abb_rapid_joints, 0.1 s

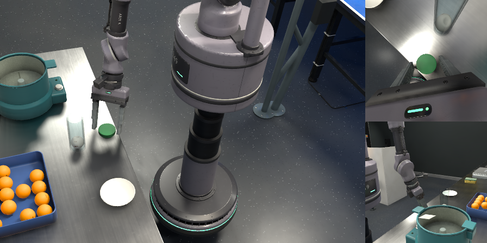R joints -9 57 116 110 21 13, 462 139 19, 21 31 -93, 83 -56 0, 72. Torso joints 321. Camera 717 1161 1077, -33 -64 -69, -92 38 9
MoveAbsJ [-8.6,56.8,116.1,110.2,20.9,12.7], vmax, fine, tool0;
g_MoveTo 71.7;
Set_torso [321.4];

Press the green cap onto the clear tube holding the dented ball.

MoveAbsJ [-8.7,57.0,116.1,111.2,21.0,11.8], vmax, fine, tool0;
